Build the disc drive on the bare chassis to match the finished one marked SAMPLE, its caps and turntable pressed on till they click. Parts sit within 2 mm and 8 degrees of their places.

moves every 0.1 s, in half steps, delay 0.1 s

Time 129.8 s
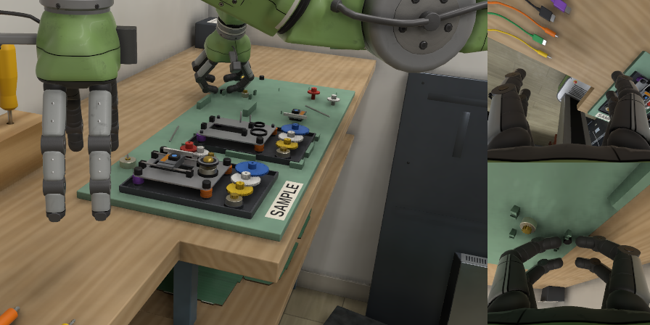C523 R495588556488591541404500473015t518485630i518516630m482515630r482484630e572540497 L468557375500600500485500599126t518574647i518426647m482426647r482574647e541518385

Rt500504500i500495500m500495500r500504500
Rt500503500i500495500m500495500r500504500
Rt500498500i500500501m500495500r500504500
Ri500501500m500495500r500504500
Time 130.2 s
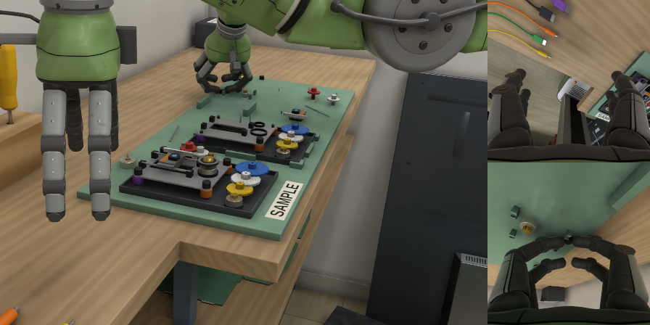C523 R495588556488591541404500473009t518488631i518513631m482510631r482489630e572540497 L468557375500600500485500599126t518574647i518426647m482426647r482574647e541518385

R502502501m500495500r500504501
Rm500496500r500504501
Rr500505500
Rt500503500i500497499m500497498r500503498
Ri500496499
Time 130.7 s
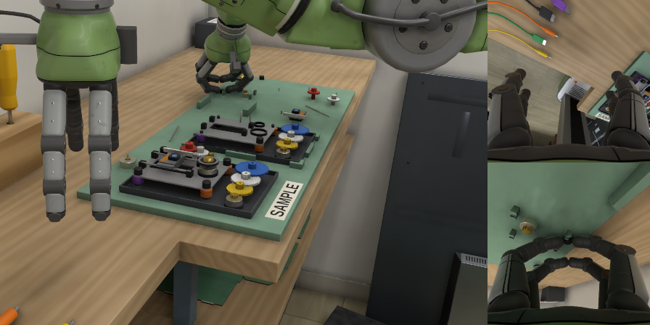C523 R495588556489591541404500473011t518486630i518513630m482506631r482493631e572540498 L468557375500600500485500599126t518574647i518426647m482426647r482574647e541518385

R503498500
R503482500t500502499m500497498r500503498
R501464498t500502499m500496498
R504446488500498500500t500503499i500497499
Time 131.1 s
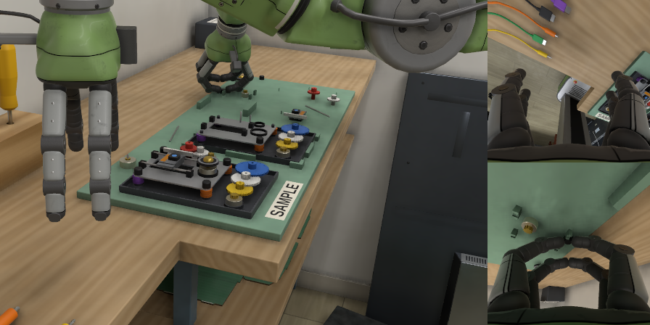C523 R495586556488591541404500473009t518487630i518512630m482505630r482493630e572540498 L468557375500600500485500599126t518574647i518426647m482426647r482574647e541518385

R512440472500494500500
R523456445500490500500
R532478421500486500500
R536494409500484500500
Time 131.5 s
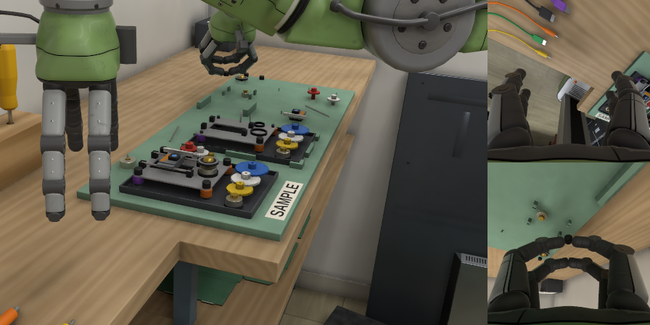C523 R498576547486590540405499468008t518488631i518512631m482505630r482493630e578541492 L468557375500600500485500599126t518574647i518426647m482426647r482574647e541518385

R539500406498484499500
R538502407500484497500
R536500406498484499500
R536500406498484499500e555500475 Le498502499
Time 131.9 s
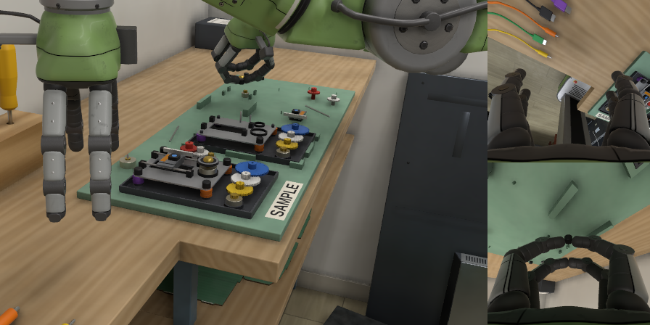C523 R506575526481590538410500456008t518488631i518512631m482505630r482493630e590544484 L468557375500600500485500599126t518574647i518426647m482426647r482574647e541518385

R538502407500486500500
R536502409500486500500
R536504409498484499500
R532506421498486499500
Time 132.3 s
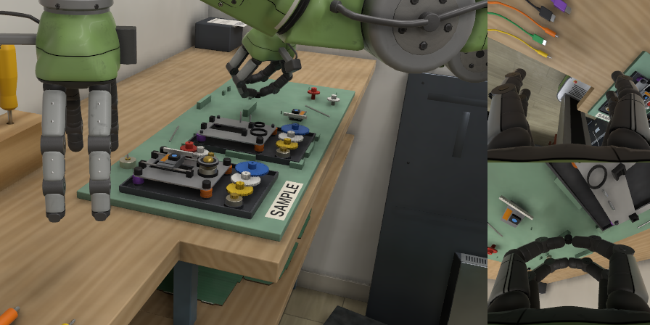C523 R513575506477590536416500446008t518488631i518512631m482505630r482493630e602544481 L468557375500600500485500599126t518574647i518426647m482426647r482574647e541518385

R527514434498488499500
R519524456498490499500
R510528477
R505516491
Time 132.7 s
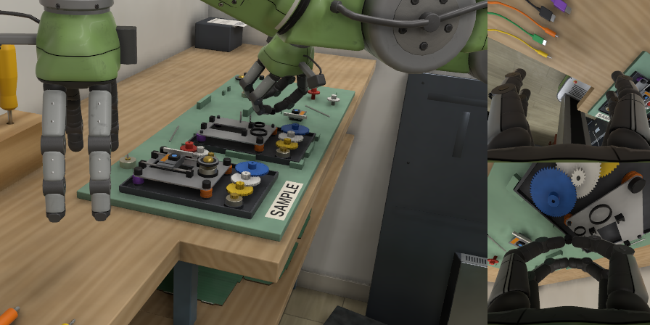C523 R517579494474590534420500439008t518488631i518512631m482505630r482493630e607545481 L468557375500600500485500599126t518574647i518426647m482426647r482574647e541518385

R502506497499498502500
hold
R503498502
hold
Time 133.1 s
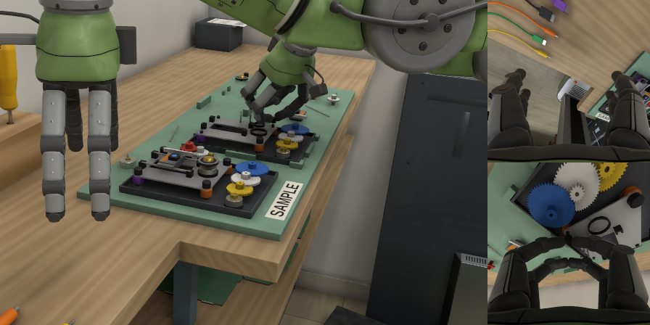C523 R517581493474590534421500439008t518488631i518512631m482505630r482493630e608546481 L468557375500600500485500599126t518574647i518426647m482426647r482574647e541518385

R503500500
R503502500
R502504501
R502504501
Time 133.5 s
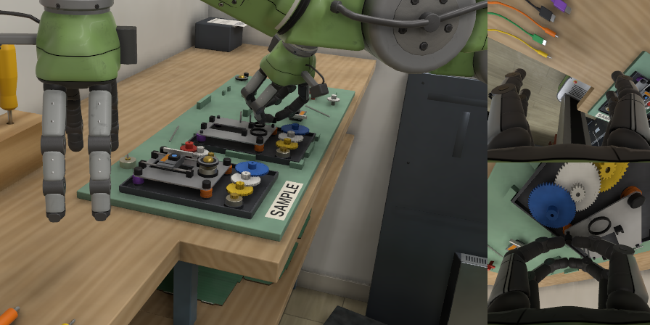C523 R518581493474590533421500439008t518488631i518512631m482505630r482493630e608546481 L468557375500600500485500599126t518574647i518426647m482426647r482574647e541518385

R503504500
R503506500
R502506501
hold
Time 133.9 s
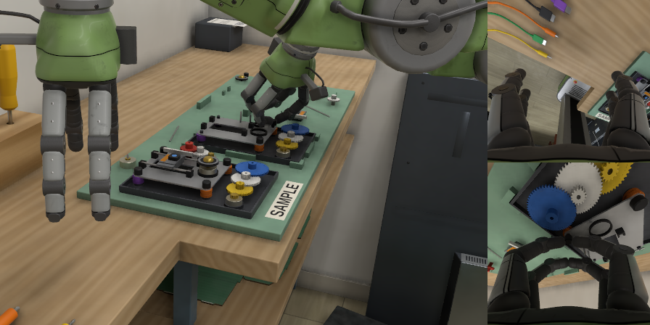C523 R518583493474590534421500439008t518488631i518512631m482505630r482493630e608546481 L468557375500600500485500599126t518574647i518426647m482426647r482574647e541518385

R503500500
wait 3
Rt500501499i500498499m500498499r500502499
Rt500499500i500499500m500499500r500501500
Ri500501500m500501500r500499500
Rt500498500i500502500m500502500r500498500
Rt500498500i500503500m500503500r500497500
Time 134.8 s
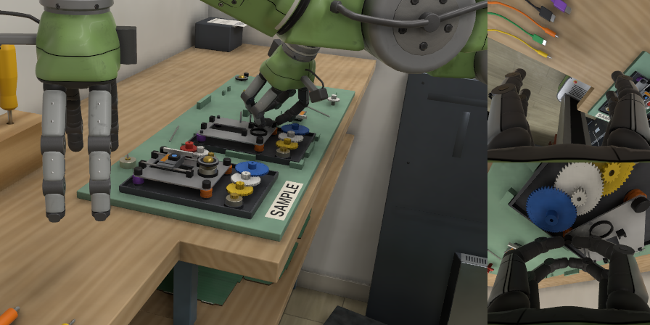C523 R518583493474590533421500439011t518486631i518513631m482507631r482491631e608546481 L468557375500600500485500599126t518574647i518426647m482426647r482574647e541518385

Rt500497500i500503500m500503500r500497500
Rt500497500i500504500m500509500r500493500
Rt500499500i500501500
hold
hold
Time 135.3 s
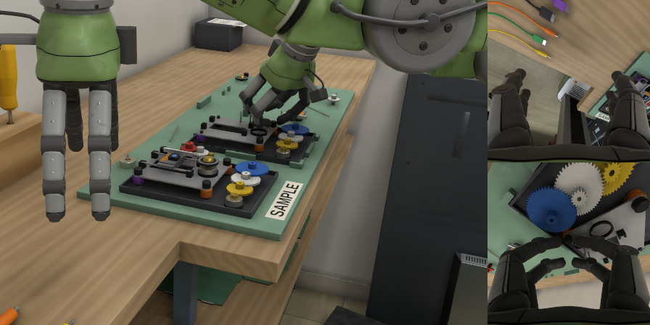C523 R518583493474590533421500439017t518483631i518516631m482514631r482485631e608546481 L468557375500600500485500599126t518574647i518426647m482426647r482574647e541518385

R502496501
R502492501
R502492501t500506500i500495500m500495500r500505500
hold
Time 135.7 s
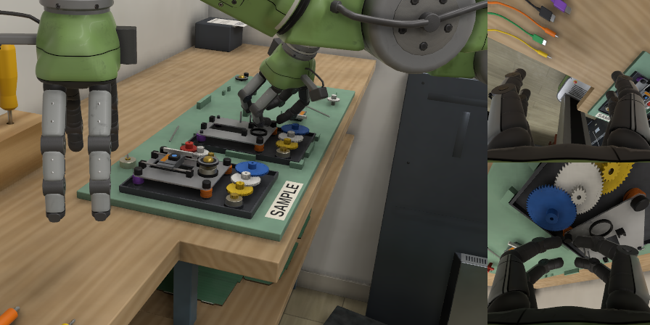C523 R518582493474590533421500439016t518484631i518516631m482516631r482484631e608546481 L468557375500600500485500599126t518574647i518426647m482426647r482574647e541518385

Rt500506500i500495500m500495500r500505500
R502500501t500504500i500495500m500495500r500505500
Rt500498500i500499500m500495500r500505500
Rm500495500r500505500
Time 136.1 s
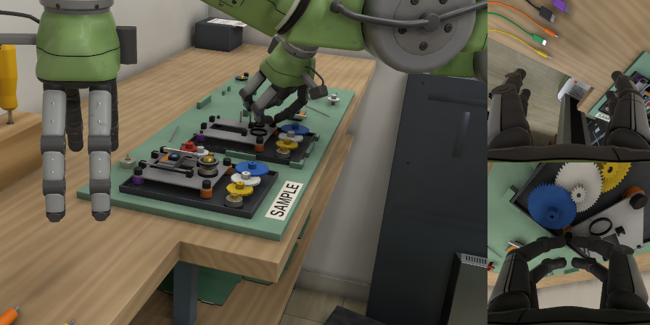C523 R518582493474590533421500439006t518489631i518512632m482510631r482490631e608546481 L468557375500600500485500599126t518574647i518426647m482426647r482574647e541518385

Rt500500499i500498499m500497500
Rt500503498i500495498m500498498r500503498
Rt500505498i500494497m500496497r500504497
Rt500504498i500495497m500497497r500503497
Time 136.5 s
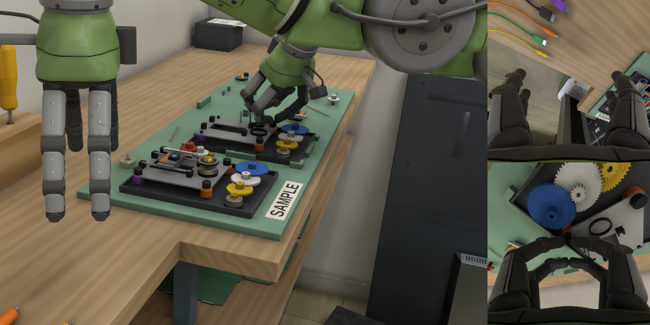C523 R517582493474591533421500439006t518488631i518511631m482507630r482493631e608546481 L468557375500600500485500599126t518574647i518426647m482426647r482574647e541518385

R503502500i500494497
R503506500
R502510501t500504498
R502514501t500505498i500493497m500496498r500504498
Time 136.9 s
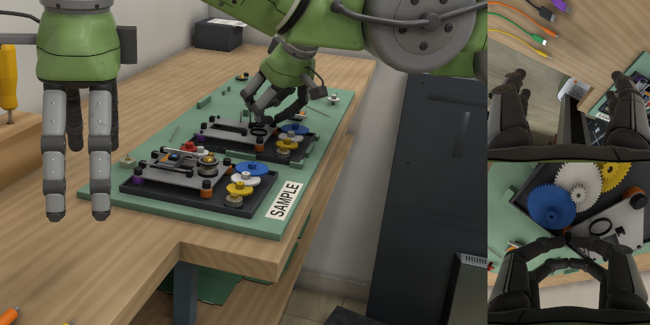C523 R517582493473590533421499439006t518488630i518511631m482506629r482494630e608546481 L468557375500600500485500599126t518574647i518426647m482426647r482574647e541518385

R503514500t500506498i500492497m500495498
Ri500491496m500494497r500506497
R503510502t500507497r500507496
R504504501t500508497i500489495m500493496
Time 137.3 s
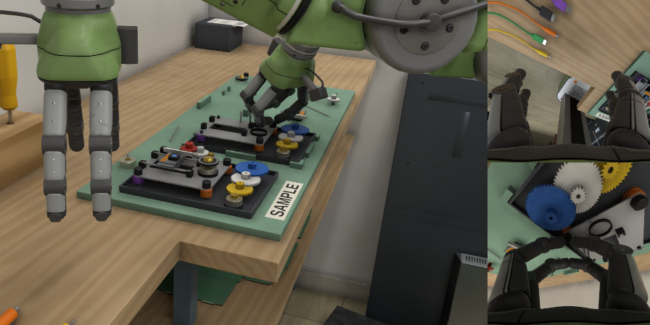C523 R517583493473590533421499439006t518488630i518511630m482506629r482494629e608546481 L469557375500600500485500599126t518574647i518426647m482426647r482574647e541518385

R504500501
R502496501
R502496501
hold
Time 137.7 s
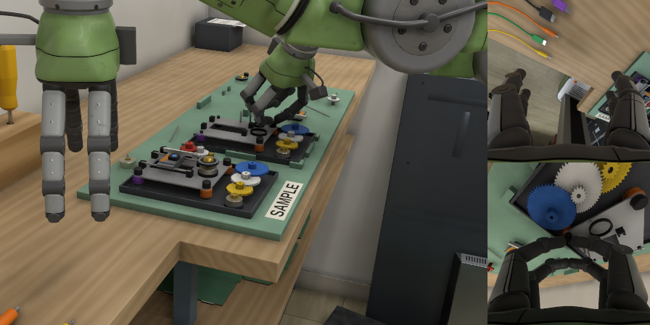C523 R518582493474591533421500439006t518489631i518511631m482506629r482494629e608546481 L468557375500600500485500599126t518574647i518426647m482426647r482574647e541518385

hold
R502500501500500500500
Rt500504498i500494497m500496498r500504498
Rt500501500i500499500m500499500r500501500
Rt500499500i500501500m500501500r500499500
Rt500498500i500502500m500502500r500498500
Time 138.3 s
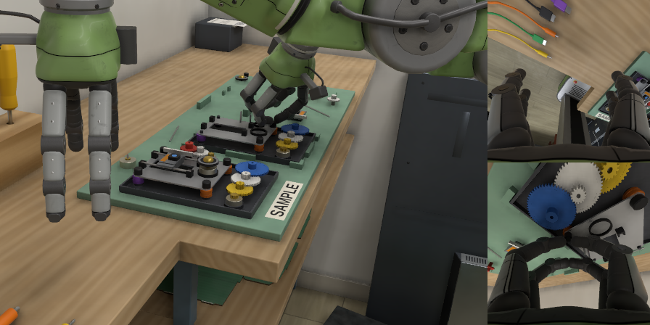C523 R518582493474591533421500439006t518489632i518511632m482506630r482493630e608546481 L468557375500600500485500599126t518574647i518426647m482426647r482574647e541518385

Rt500497500i500503500m500502500r500498500
Rt500496500i500504500m500503500r500497500
Rt500496499i500504499m500507500r500493500
Rm500507500r500493500
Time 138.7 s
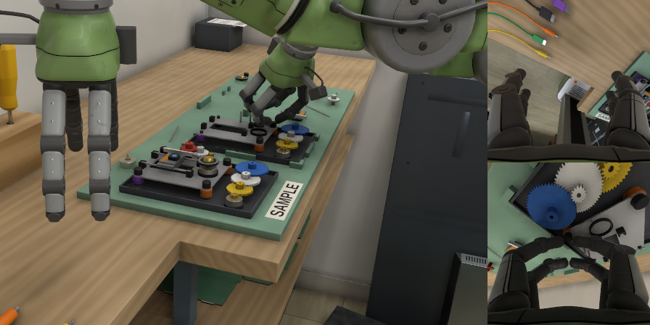C523 R517582493474591533421500439014t518485631i518515631m482510630r482490630e608546481 L468557375500600500485500599126t518574647i518426647m482426647r482574647e541518385

Rm500506501
hold
hold
Rt500501500
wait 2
R501478511t500498500i500501500m500502500r500498500
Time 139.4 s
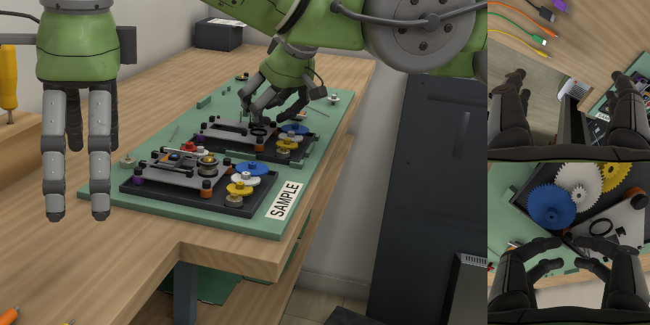C523 R517582493474591533421500439016t518484630i518516631m482516631r482484630e608546481 L468557375500600500485500599126t518574647i518426647m482426647r482574647e541518385

R500460528500498500500t500498500
R501468560500494500500
R500484590500492500500
R496492604500492500500
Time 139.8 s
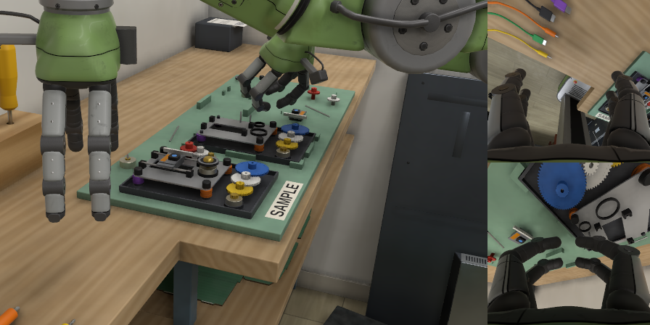C523 R517576502473591532423500436019t518482631i518517631m482517631r482483630e607545481 L468557375500600500485500599126t518574647i518426647m482426647r482574647e541518385

R497496607502492501500
R498500606503494500500
R498500606503494500500
R497500607500492500500
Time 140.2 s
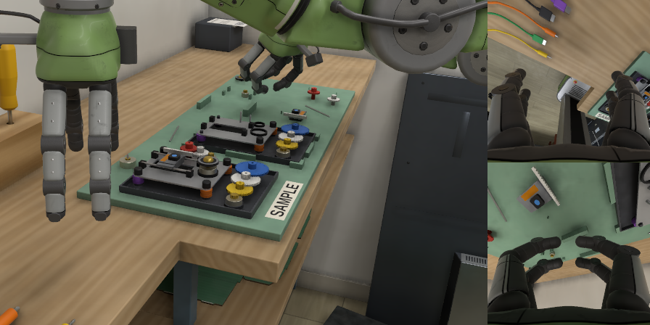C523 R516576526471591531427500432019t518482631i518517631m482518631r482483630e602545483 L468557375500600500485500599126t518574647i518426647m482426647r482574647e541518385

R498498608500492500500
R498498608502492501500
R498498606502492501500
R498498606503494500500
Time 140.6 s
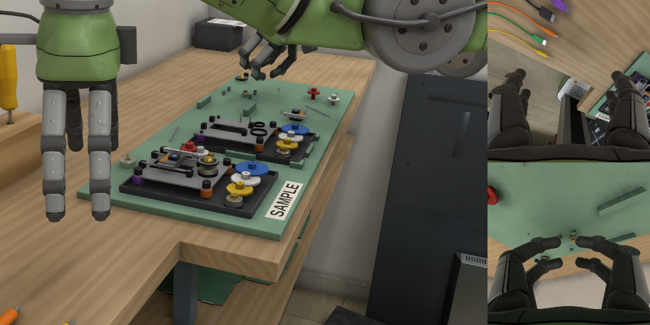C523 R516576549469591528431499427019t518482631i518517631m482518631r482483630e594544491 L468557375500600500485500599126t518574647i518426647m482426647r482574647e541518385

R497500607503494500500
R495500606502492501500
R496502604500492500500
R498514596500494500500
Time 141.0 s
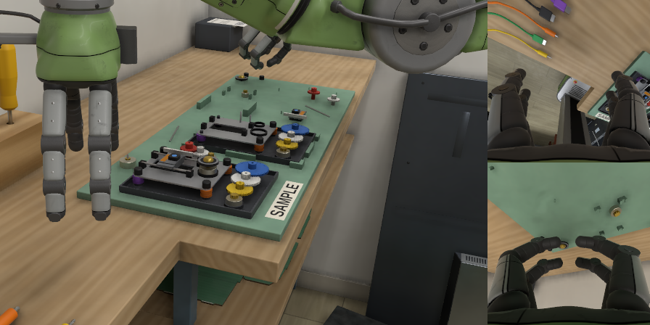C523 R515576573467591527436499423019t518482631i518517631m482518631r482483630e586540504 L468557375500600500485500599126t518574647i518426647m482426647r482574647e541518385

R498526580502494501500
R499536550502494501500
R500538523
R501526506
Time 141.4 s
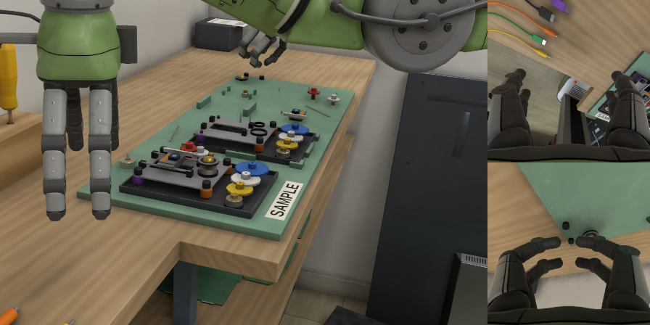C523 R515583588466591525439499421019t518482631i518517631m482518631r482483630e583538512 L468557376500600500485500599126t518574647i518426647m482426647r482574647e541518385

hold
hold
hold
hold
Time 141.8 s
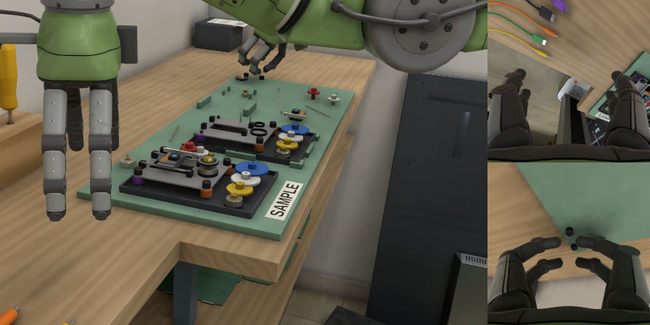C523 R515585588466591525439499421019t518482631i518517631m482518631r482483630e583539512 L468557375500600500485500599126t518574647i518426647m482426647r482574647e541518385

hold
hold
R500498497
hold
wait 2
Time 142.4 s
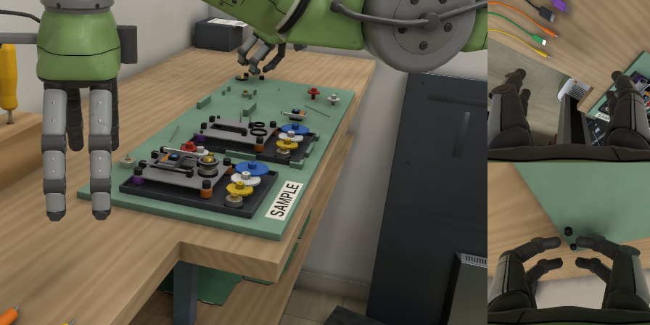C523 R514585588466591525439499421019t518482631i518517631m482518631r482483630e583539512 L468557375500600500485500599126t518574647i518426647m482426647r482574647e541518385

R502506497
R504512495
R504514495
R504510498
R503508500
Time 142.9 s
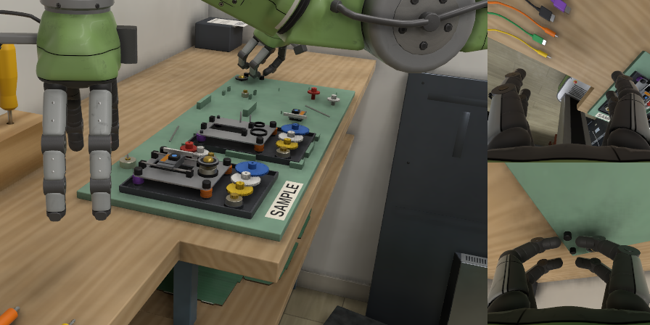C523 R515587587466591525439499421019t518482631i518517631m482518631r482483630e583540511 L468557375500600500485500599126t518574647i518426647m482426647r482574647e541518385

R501504498
R501502498
Rt500504500i500498500m500497500r500502500
Rt500506500i500495500m500495500r500504500
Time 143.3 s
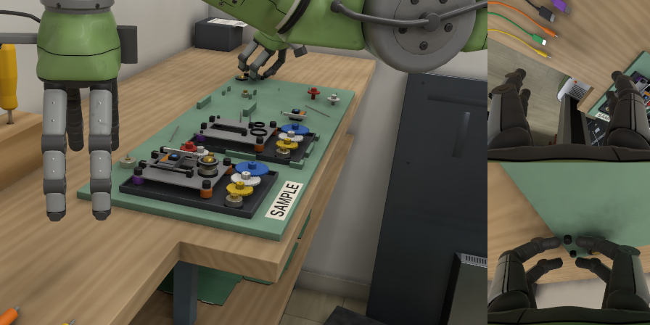C523 R515588587466591525439500421019t518482630i518517630m482517631r482483630e583540511 L468557375500600500485500599126t518574647i518426647m482426647r482574647e541518385

hold
Ri500495500m500495500r500504500
Rt500503501i500495501m500495500r500504501
Rt500498500i500501500m500495500r500504500
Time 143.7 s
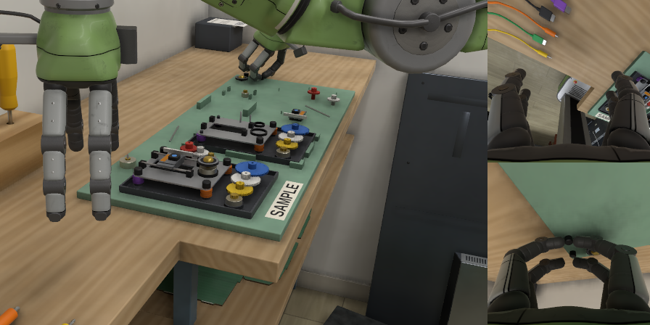C523 R515588587466591525439499421010t518488630i518513630m482512631r482487630e583540511 L468557375500600500485500599126t518574647i518426647m482426647r482574647e541518385

Ri500501500m500495500r500505500
R502502501m500495500r500505500
Rm500496500r500505500
Rt500500501m500499500r500502500
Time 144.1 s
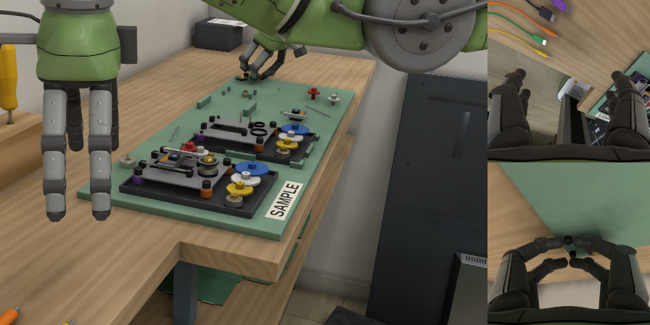C523 R515588587466591525439499421011t518486630i518513630m482507631r482492631e583540511 L468557375500600500485500599126t518574647i518426647m482426647r482574647e541518385

Rt500502500i500497499m500497498r500503498
Rt500503500
R501496498i500496499m500496498
R500482497
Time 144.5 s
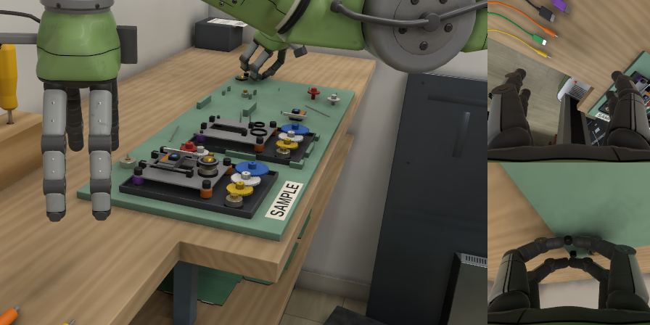C523 R515588587466591525439499421009t518488630i518513630m482506631r482493630e583540511 L468557375500600500485500599126t518574647i518426647m482426647r482574647e541518385

R501462493t500502499m500496498
R495446471500502500500r500503498
R488442444500506500500i500497499
R481454421500508500500
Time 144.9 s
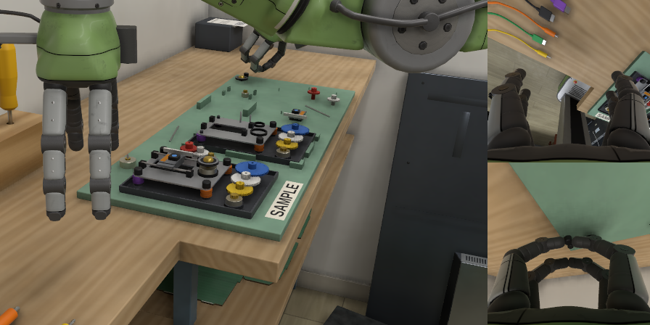C523 R514580583466591526438500421008t518488630i518512630m482505631r482493630e584539508 L468557376500600500485500599126t518574647i518426647m482426647r482574647e541518385

R477472403500506500500
R475486396500506500500
R475494396500506500500
R475500396498506499500
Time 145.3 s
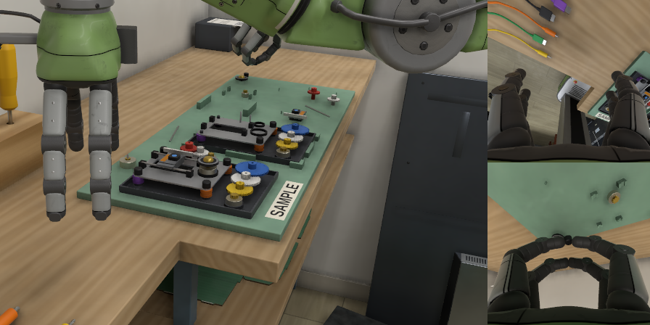C523 R508574563468590528434500425008t518488630i518512630m482505631r482493630e586542497 L468557375500600500485500599126t518574647i518426647m482426647r482574647e541518385

R475500396498506499500
R477500397499506502500
R477500397499506502500
R477500397498506499500
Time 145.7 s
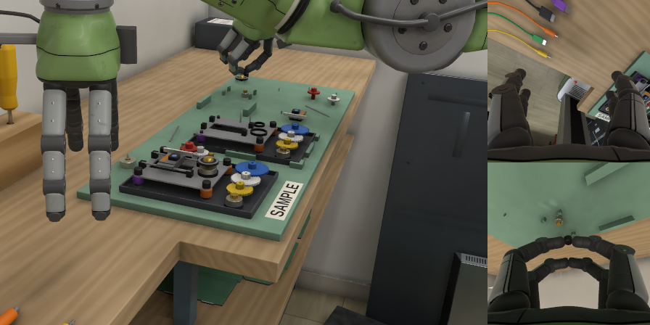C523 R503575540469590530430500428008t518488630i518512630m482505631r482493630e588543489 L468557375500600500485500599126t518574647i518426647m482426647r482574647e541518385

R475498396498506499500
R475500396499506502500
R477500397499506502500
R478500399497506500500
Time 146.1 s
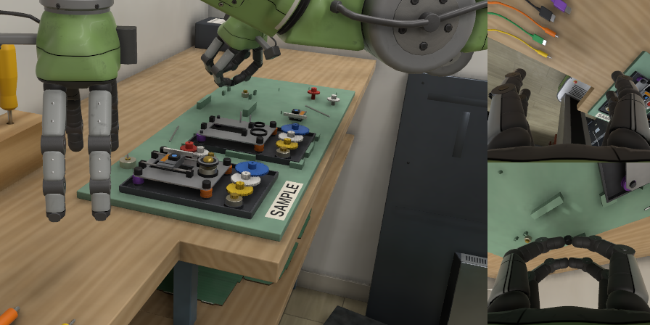C523 R496575517471590532427500432008t518488630i518512630m482505631r482493630e586543484 L468557375500600500485500599126t518574647i518426647m482426647r482574647e541518385

R475498399497506500500
R475498399500506500500
R477502400500506500500
R481508411499506502500
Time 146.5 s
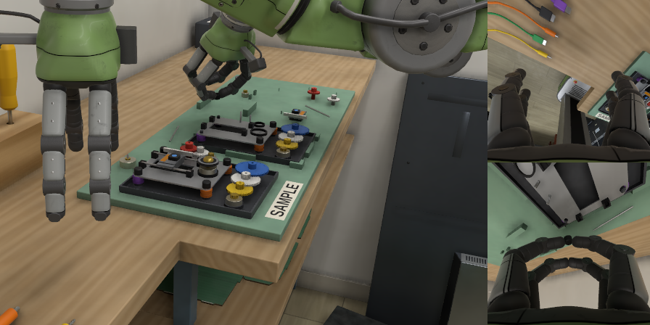C523 R491575495473590533423501436008t518488630i518512630m482505631r482493630e580542478 L468557375500600500485500599126t518574647i518426647m482426647r482574647e541518385

R484516426497504500500
R490524451497504500500
R497528478
R501518493
